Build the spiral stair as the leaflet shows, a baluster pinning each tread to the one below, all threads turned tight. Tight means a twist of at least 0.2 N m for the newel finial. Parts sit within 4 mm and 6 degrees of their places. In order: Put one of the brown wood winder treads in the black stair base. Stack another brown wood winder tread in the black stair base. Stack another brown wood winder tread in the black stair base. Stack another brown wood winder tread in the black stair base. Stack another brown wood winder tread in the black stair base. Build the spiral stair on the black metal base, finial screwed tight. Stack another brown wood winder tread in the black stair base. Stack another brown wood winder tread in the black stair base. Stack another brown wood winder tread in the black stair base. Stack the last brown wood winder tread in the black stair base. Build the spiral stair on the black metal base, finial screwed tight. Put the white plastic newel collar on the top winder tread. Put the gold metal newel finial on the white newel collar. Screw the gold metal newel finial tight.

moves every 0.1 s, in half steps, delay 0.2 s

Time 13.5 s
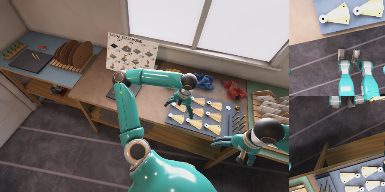C554 R588665297500600499417500555126t500425646i512574647m488574647e652624263 L546682359501600500583500444126t500575645i512426647m488426647e472636373

hold
R499492498e501504508 L500492500e501506504
R499476496502500499500e499502515 L499474498502500499500e505508507
R497458497504500499500e495490515 L499454498504500499500e508496503
R497446497e490476508 L497444497e507486497
R499444496501500497500e487470501 L497442499502500499500e505480492
R499450498499500498500e485472495 L500450500e506480487
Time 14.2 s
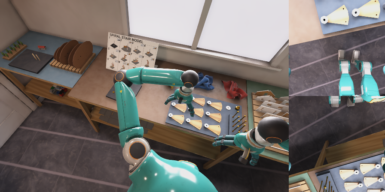C554 R588657297501600501417500555126t500425646i512574647m488574647e652624265 L545674359502600502583500444126t500575645i512426647m488426647e473636373

R501462504498500501500e487478488 L501464502e504480483
R505484507496500501500e490492485 L503486503496500501500e504492483
R507502506496500501500e497512497 L504506505495500504500e508512493
R504506505 L501512504e507514502
R501506504498500501500
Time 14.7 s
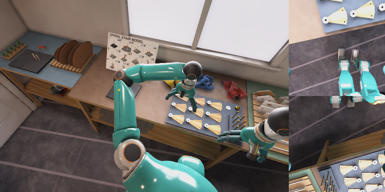C554 R588647297501600500417501555126t500425646i512574647m488574647e648617263 L545664359501600501583499444126t500575645i512426647m488426647e474631370

hold
hold
R519522484502522499500t500505500i500495500m500495500e519488454 L491496499
R543548473504548499500t500512500i500488500m500488500e534480412 L481498501e474488495
R562568461507568495500t500511500i500489500m500489500e539488390 L467496502e454476488
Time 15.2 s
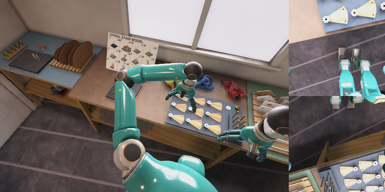C554 R588649297500600499418501557126t500425646i512573647m488573647e648619264 L545666359500600500583500444126t500575645i512426647m488426647e475633370

R572582453506580493500t500510499i500490499m500490499e539510390 L452496504e440472483
R575588449504586494500t500507500i500489500m500489500e533522393 L438492505e429472476
R577592451502588495500t500506500i500489500m500489500 L429496506e423484474
R578588452502588493500t500505500i500488500m500488500 L426494507e421488468
R578588452501588491500t500506500i500489500m500489500 L424494508e422492464
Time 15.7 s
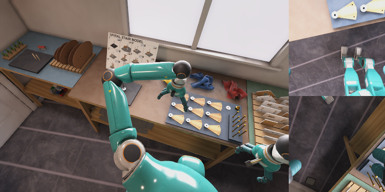C554 R607670285506600501474500596097t500441646i512555647m488555647e658620237 L533665361500600501583500444126t500575645i512426647m488426647e462628366

R577590451499588492500t500507500i500489500m500489500e506536422 L424494508
R577590451497588493500t500508500i500488500m500488500 L428496507
R580590452496588491500t500509500i500488500m500488500 L436496506
R578586452496586491500t500509500i500488500m500488500 L446494506
R571580455495578493500t500509500i500495500m500495500 L459496505
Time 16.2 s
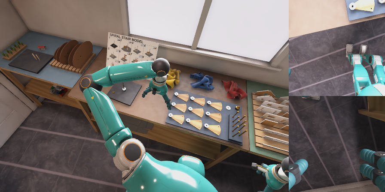C554 R628695272511599493553501585070t500451646i512538647m488538647e660628214 L513664363501600501583500444126t500575645i512426647m488426647e442625356

R559566464496564495500t500509500i500495500m500495500 L475498503
R535540480497538497500t500512500i500496500m500496500 L487500501
R512512493t500501500i500498500m500498500
Rt500507498i500493498m500493498
R498498501502500499500t500504500i500499500m500499500
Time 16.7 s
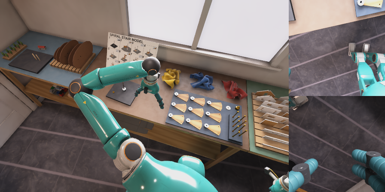C554 R642711263508598483590500544045t500466646i512528647m488528647e659633204 L505663364500600501583500444126t500575645i512426647m488426647e433624349

Rt500505500
Rt500503500i500499500m500499500
Rt500502500i500501500m500501500
B501502501
B502505504
L499500503 B503508507
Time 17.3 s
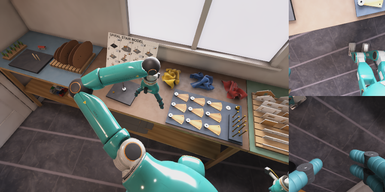C554 R642711263509598484590499544037t500471645i512525646m488525646e659633204 L505663364500600501583500444126t500575645i512426647m488426647e433624349

B504512509
B505515512
B507518514
B508521517
B508524519
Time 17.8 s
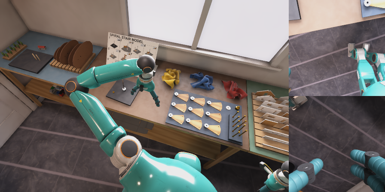C554 R638711270509598484589499546038t500472645i512527646m488527646e657633212 L499663367500600501584500446126t500575645i512426647m488426647e427624351

B509527521
B510530523
B511532525
B512533526
B512535527
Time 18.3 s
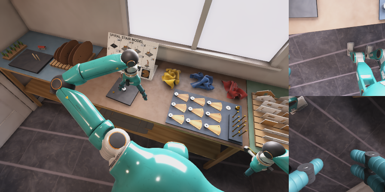C554 R628711289510598485585499553038t500472645i512527646m488527646e651633233 L481663376500600501588500453126t500575645i512426647m488426647e411624354

B513537529
B513538530
B513539531
B513539531
B514540531
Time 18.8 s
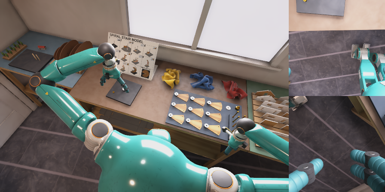C554 R610711316512598486579499561038t500472645i512527646m488527646e639633262 L455663386500600501593500462126t500575645i512426647m488426647e388624357

B514539531
B513539531
B513539530
B513538529
B512536528
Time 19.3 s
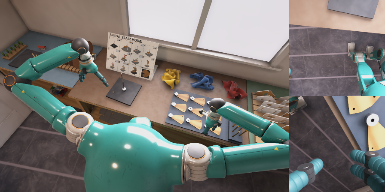C554 R588711343513598487571500570038t500472645i512527646m488527646e623633292 L426663395500600501596500474126t500575645i512426647m488426647e362624358

B512535528
B511533526
B511530524
B510528522
B509526520
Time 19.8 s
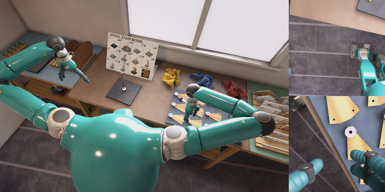C554 R565711364515598489563499577038t500472645i512527646m488527646e605633318 L398663399500600501599500484126t500575645i512426647m488426647e339624355

B508523518
B507520516
B506517514
B505514511
B504510508
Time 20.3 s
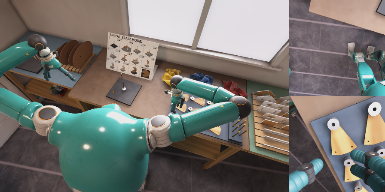C554 R547711378516598490558499582038t500472645i512527646m488527646e591633335 L379663400500600501600500491126t500575645i512426647m488426647e323624352

B503507505
hold
hold
hold
hold
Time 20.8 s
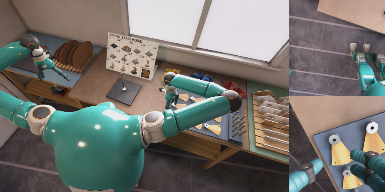C554 R541711383516598490555499583038t500472645i512527646m488527646e586633341 L371663400500600501600500494126t500575645i512426647m488426647e317624351

hold
R500504500t500501500i500499500m500499500
R503530497t500503500i500498500m500498500
R503560492t500509498i500493499m500493499
R505588490499498498500t500503499i500498499m500498499
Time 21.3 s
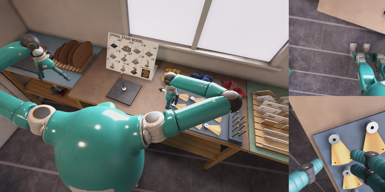C554 R541711383516598490555499583038t500472645i512526646m488526646e586633340 L372663400500600501600500494126t500575645i512426647m488426647e317624351

R506602487t500499500i500500501m500500501
R505590490500498500500t500497501i500502501m500502501
R503564497
R500534500
R498512501500500500500
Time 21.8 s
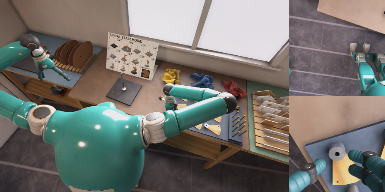C554 R542733380516598490554500584032t500475645i512524647m488524647e586643344 L372663400500600501600500494126t500575645i512426647m488426647e317624351

hold
hold
Rt500504500i500495500m500495500
R501500497
R501502497t500504500i500495500m500495500
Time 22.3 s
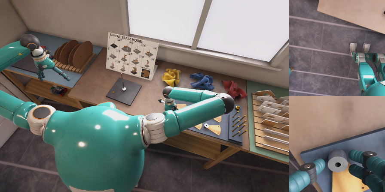C554 R542738380516598490554500584032t500475645i512524647m488524647e586645346 L372663400500600501600500494126t500575645i512426647m488426647e317624351

R500502500t500504500i500495500m500495500
Rt500504500i500495500m500495500
Rt500501500i500499500m500499500
Rt500506498i500495498m500495498
Rt500513495i500490496m500491496
Rt500517493i500487495m500487495
R500494500
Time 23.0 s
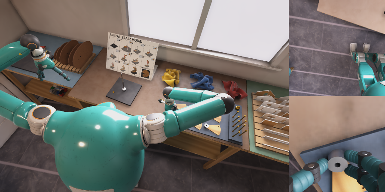C554 R542738380516598490554500584020t500480645i512518647m488517647e586645346 L372663400500600501600500494126t500575645i512426647m488426647e317624351

R500484500t500516493i500487495m500487495
R500468500
R498456501500496500500
R490436506500476500500
R479420512500452500500
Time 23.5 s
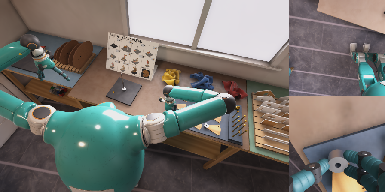C554 R542733380516598490554500584018t500482645i512517646m488517646e586644345 L372663400500600501600500494126t500575645i512426647m488426647e317624351

R469416519500432500500
R464422523499422498500e489474517
R457432527499416498500e487478527
R450442532497414499500e487484533
R444452539498416501500
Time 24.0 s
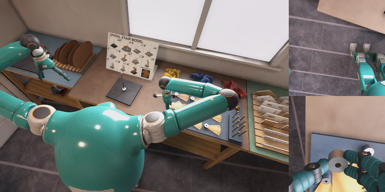C554 R535712384519598500501499600018t500482645i512517646m488517646e585636345 L372663400500600501600500494126t500575645i512426647m488426647e317624351

R438456544500416500500
R435462542500416500500
R436462544500416500500
R436460544500414500500
R436460544500414500500
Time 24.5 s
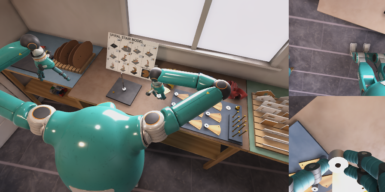C554 R519700395513598514429500571018t500482645i512517646m488517646e580634356 L372663400500600501600500494126t500575645i512426647m488426647e317624351

R438462544500414500500e472490539
R438462545502414499500
R436460546502414499500
R436462544500416500500
R436460546500414500500
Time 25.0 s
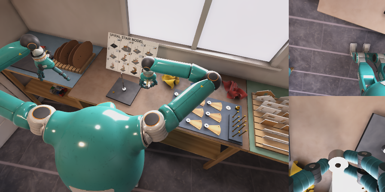C554 R501690408499598519400500498018t500482645i512517646m488517646e572632368 L372663400500600501600500494126t500575645i512426647m488426647e317624351

R436462546500414500500
R436464546501414502500
R435466547501414502500e443500548
R433474550502414499500e435500549
R430480551502414499500e425504551
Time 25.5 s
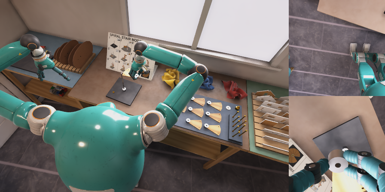C554 R484679420485598512432499427018t500482645i512517646m488517646e561633380 L372663400500600501600500494126t500575645i512426647m488426647e317624351

R429482549500414500500e416506550
R431482548500414500500e410504546
R435484547503422501500e409500537
R445488541503434501500e416496526
R468492523503460501500
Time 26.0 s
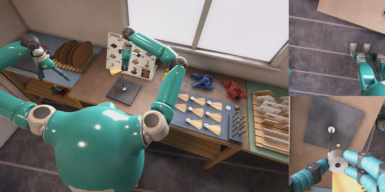C554 R465674434481598497504498400018t500482645i512517646m488517646e539634394 L372663400500600501600500494126t500575645i512426647m488426647e317624351

R488498507502484499500
hold
hold
R502500499501502502500
hold
